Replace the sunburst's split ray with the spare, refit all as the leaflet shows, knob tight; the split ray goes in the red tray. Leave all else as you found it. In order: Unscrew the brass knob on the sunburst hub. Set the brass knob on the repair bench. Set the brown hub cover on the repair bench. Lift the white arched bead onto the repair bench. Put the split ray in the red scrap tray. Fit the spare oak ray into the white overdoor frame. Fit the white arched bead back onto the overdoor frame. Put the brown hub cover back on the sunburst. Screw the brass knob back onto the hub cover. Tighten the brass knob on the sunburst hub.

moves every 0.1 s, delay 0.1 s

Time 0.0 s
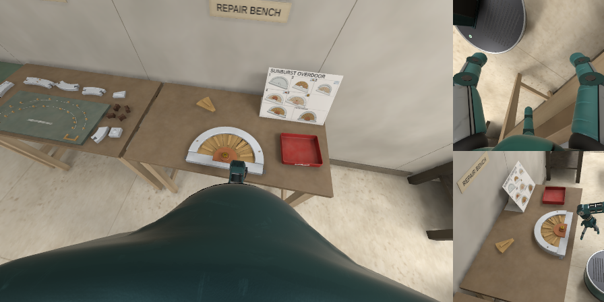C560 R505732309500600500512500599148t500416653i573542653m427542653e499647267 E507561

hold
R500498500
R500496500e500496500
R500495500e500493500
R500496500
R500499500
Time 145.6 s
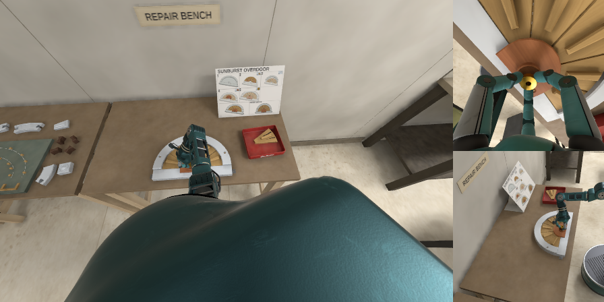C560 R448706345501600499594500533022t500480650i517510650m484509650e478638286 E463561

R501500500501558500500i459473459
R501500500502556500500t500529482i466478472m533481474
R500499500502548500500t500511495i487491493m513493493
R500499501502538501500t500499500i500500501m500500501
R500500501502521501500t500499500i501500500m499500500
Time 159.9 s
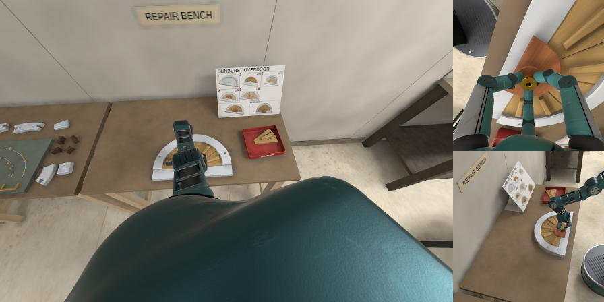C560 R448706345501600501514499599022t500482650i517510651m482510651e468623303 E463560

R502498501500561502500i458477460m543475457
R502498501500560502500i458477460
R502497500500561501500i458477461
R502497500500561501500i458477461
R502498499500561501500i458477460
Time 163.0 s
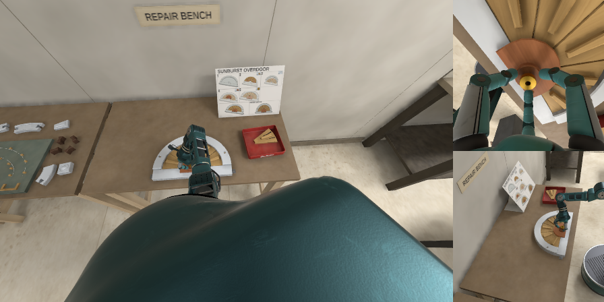C560 R448706346500600502566499575044t500470652i526515652m474515653e473630298 E463561

R499499500500441499500
R500499499500441499500
R500499499500440498500
R500500500501440498500
R499500500501440498500
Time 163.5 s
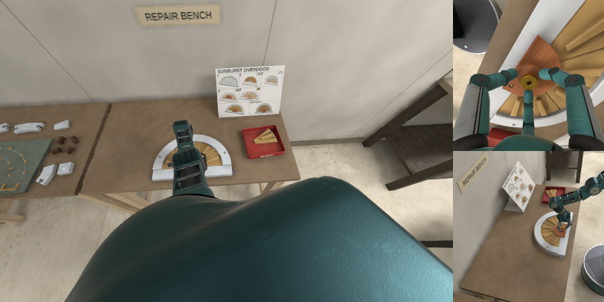C560 R448706345499600501462498592044t500470652i526515652m474515653e462619305 E463561

R499500500501441498500
R500500500501441498500
R500500500501440499500
R500500499501440499500
R500500499500440499500
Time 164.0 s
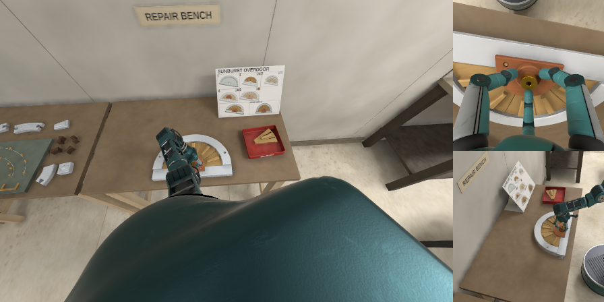C560 R448706346499600501400499508044t500470652i526515652m474515653e462633289 E463561

R500501500500440499500
R500501500501440499500
R500500499501441500500
R500500499501442500500t500503500i498499500m503499500
R501500500501450501500t500508500i493496500m507496500
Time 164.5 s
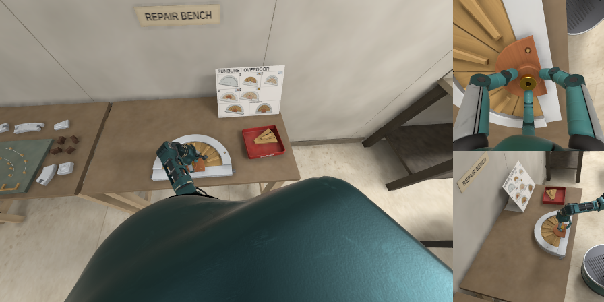C560 R448706345500600499448499414044t500470652i526515652m474515653e472643272 E463561

R500500501501462501500t500511500i490494500m510494500
R500500501501479501500t500510496i487493495m513492494
R500500501501492501500t500501500i499500500m501499500
R500500500t500508497i492495497m510494496
Rt500522490i475486485m527484484
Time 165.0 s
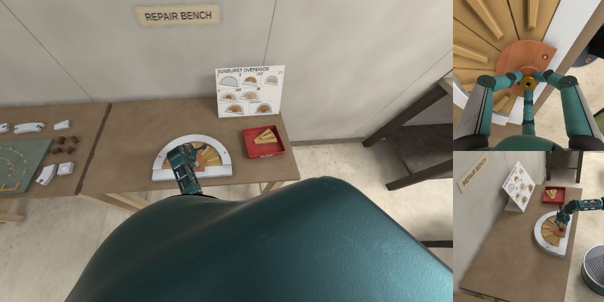C560 R448706346500600500493500400027t500478652i518511652m480511652e475645268 E463561

R500500500500503500500t500535478i461477466m541476465
R500500500499515500500t500536475i460477463m542475461
R500500500499530500500t500531481i465480472m537478470
R499500500500544500500t500525486i472484480m531482478
R499500499500554500500t500524487i473484481m530482479
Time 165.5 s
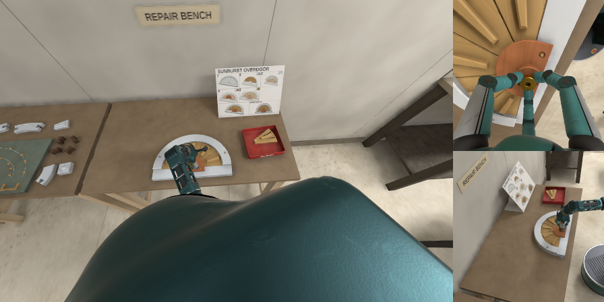C560 R448706345499600500463500407022t500481651i516509651m482510652e471643272 E463561

R499500500500559500500t500526485i470483478m533480475
R499500500500560500500t500529483i467481475m536479472
R500500501500560500500t500530482i466481473m537478470
R500500501500560501500
R500500501499559501500t500529482i467481474m536479471
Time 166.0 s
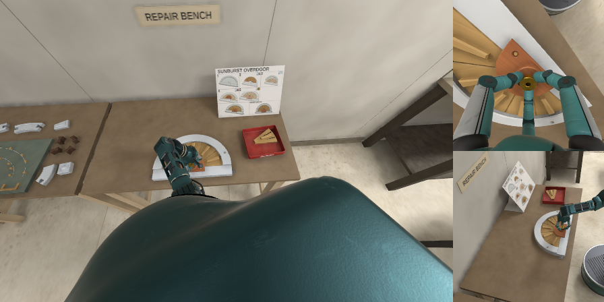C560 R448706346499600502401499489022t500481651i516509651m482510652e462633289 E463561

R500500501499560501500
R501500501499560501500
R501499501499560501500
R501499501499560502500
R502500501499560502500i466481473m537478470
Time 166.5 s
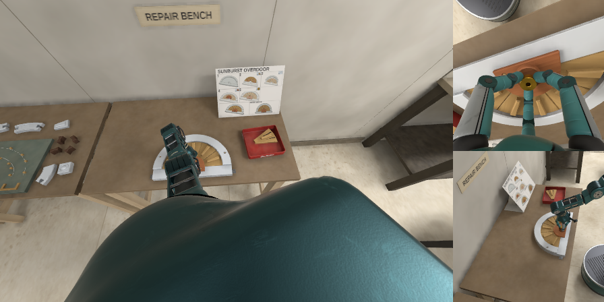C560 R447706345500600502445498584022t500481651i516509651m482510652e462619305 E463561

R502500501499561502500
R502500501500561502500
R502500500500560502500
R503500500500560502500
R502500500500560502500
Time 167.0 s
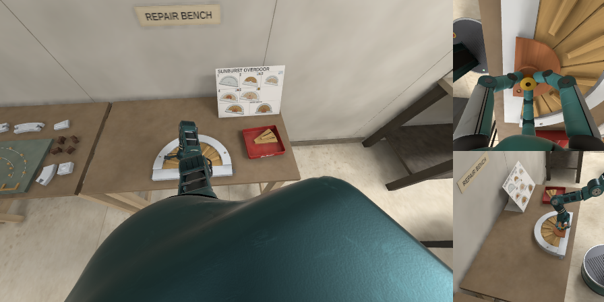C560 R447706346501600502540498591022t500481651i516509651m482510652e471626301 E463561

R502500499500560502500
R502500499500561501500
R502500499500561501500
R502500498500560501500
R501500498501558501500t500523488i473485482m529482480
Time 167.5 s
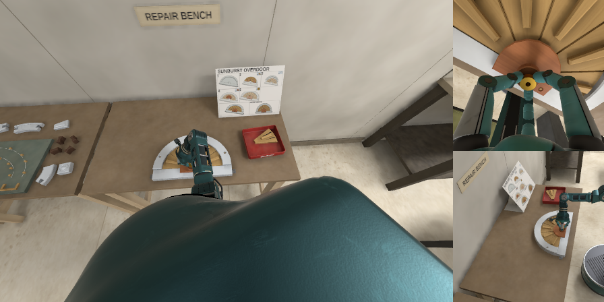C560 R448706346501600499600499493022t500480651i516509651m482510652e479642279 E463561

R501500498501550500500t500508497i490494495m511493495
R500500498501539500500t500499500i500500501m500500501
R500500499501523500500t500499500i501500500m499501500
Rt500499499i501501499m499501499
Rt500499499i501501499m498501499
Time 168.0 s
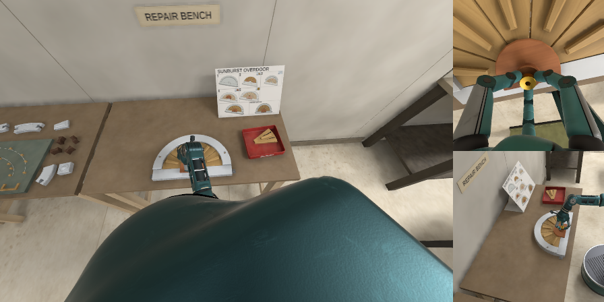C560 R447706346500600499574499432027t500477652i518510652m481511653e479645271 E463561

R500500500501500500500t500495500i505503500m495503500
R500500500t500492500i508505500m492504500
Rt500494501i507504501
Rm497502500
R500500500500497500500
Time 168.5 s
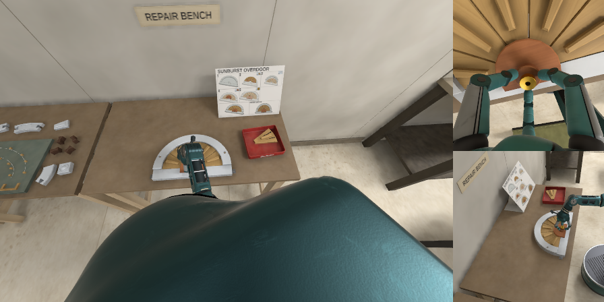C560 R448706346500600500573500431042t500470652i525514652m474515652e479645270 E463561

R500500500500485500500
R500500500500471500500
R501500500500456500500
R500499501500446500500
R500499502500441500500
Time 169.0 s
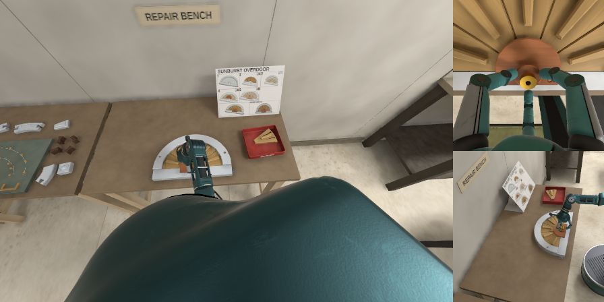C560 R448706345500600500597500475045t500469653i526515652m473515652e479642279 E463561

R500499501500440500500
R500500501500440500500
R500500500500440500500
R500499500500441499500
R499499500500441499500
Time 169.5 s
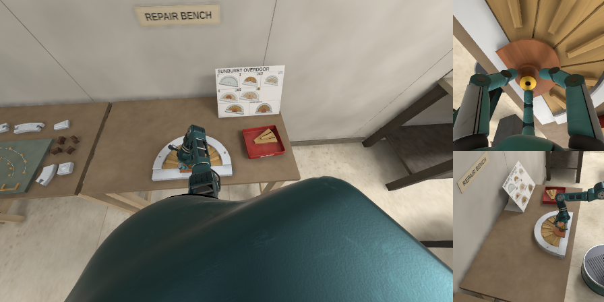C560 R448707346499600502566499575045t500469653i526515652m473515652e473630298 E463561

R499499500500440499500
R499499500500440499500
R500499500501441498500
R500499500501440498500
R500500499501440498500
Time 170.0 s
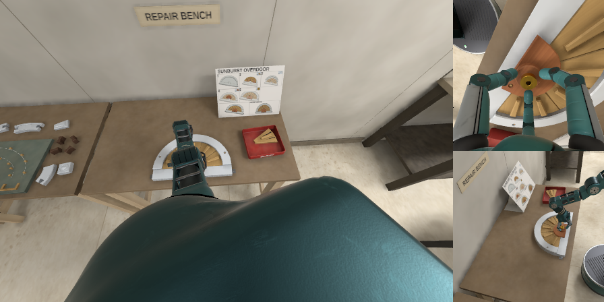C560 R448706345499600502462498593045t500469653i526515652m473515652e462619305 E463561

R499500500501440498500
R499500499501441498500
R500500500501441499500
R500501500500440499500
R500501500500440499500
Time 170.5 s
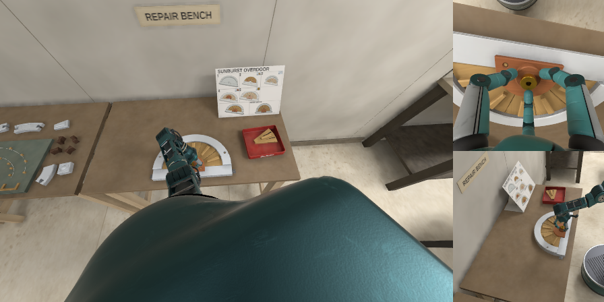C560 R448706346499600501400499508045t500469653i526515652m473515652e462633289 E463561

R500500500501441499500
R500500499501441500500
R500500499501440500500
R501500500501442500500t500503500i498499500m502499500
R500500501501450500500t500506500i496498500m503498500
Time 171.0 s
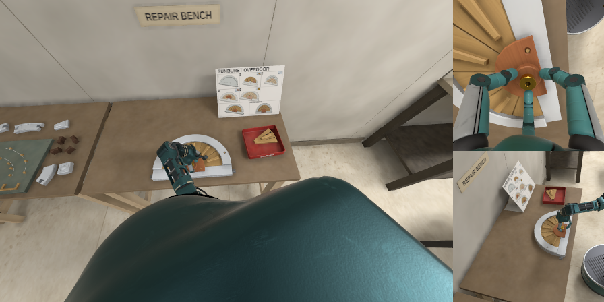C560 R448706345500600499448499414045t500469653i526515652m473515652e472643272 E463561

R500500501501461501500m503498500
R500500501501478501500t500505500i496498500m503498500
Rt500505500i496498500m503498500
Rt500505500i496498500m503498500
Rt500505500i496498500m503498500
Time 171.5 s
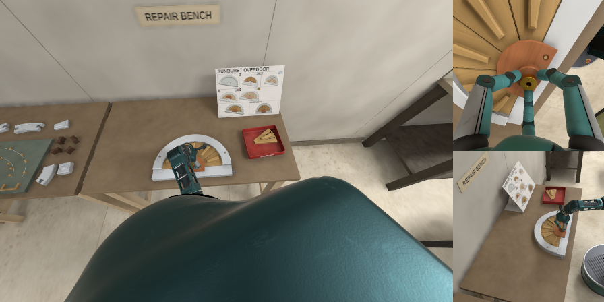C560 R448706346500600500493500400033t500477653i522512652m477513652e475645269 E463561

R500500499500502500500t500501500i496498500m503498501
R500501499500514500500i496497500m504498500
R500501499499529500500t500510496i490494495m509495496
R500501499499543500500t500526486i472484481m527484482
R499501500500553500500t500538474i460477463m541476463
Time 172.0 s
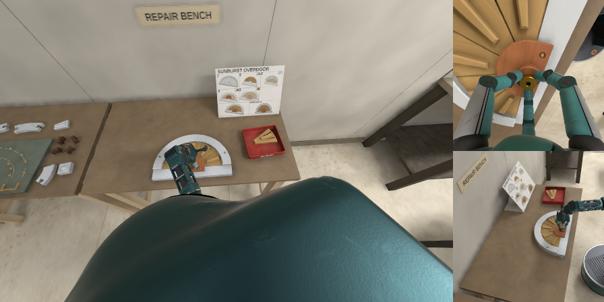C560 R448706346500600500464500407025t500480653i517510652m481511652e471643272 E463561

R499501499500557500500t500540470i457475457m544475457
R499500499500558500500t500538472m543475458
R499500500500559501500
R498499500500559501500
R499499501500558501500
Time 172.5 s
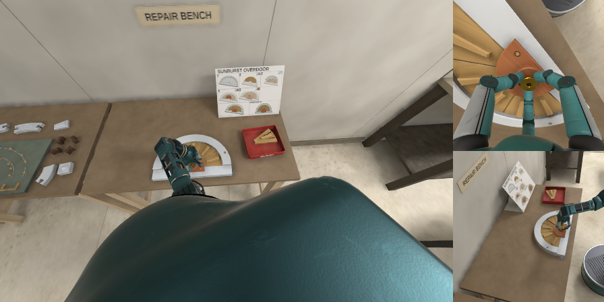C560 R448706346499600501401499485022t500483651i516509651m482511651e462634288 E463561

R499499501500558501500
R499499501499558501500
R499499502499559501500
R500499502499559501500
R500499502500559502500
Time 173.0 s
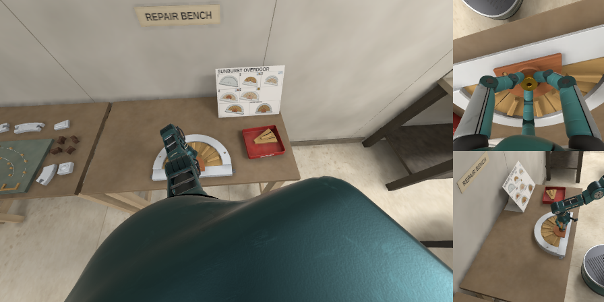C560 R448706345500600502439499579022t500483651i517510651m482511651e461619305 E463561

R501499502500559502500
R501499502500559502500
R502499502500558501500
R502499502500559501500
R503499501500559501500
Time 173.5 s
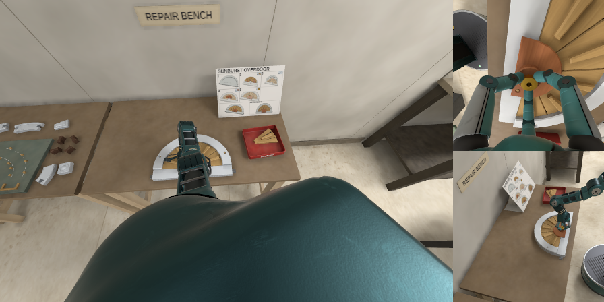C560 R447706345501600501540499592022t500483651i517510651m482511651e472628299 E463561

R503499501500559501500
R503499500500559501500
R503499500500559501500
R503499499500559500500
R503499499500558500500
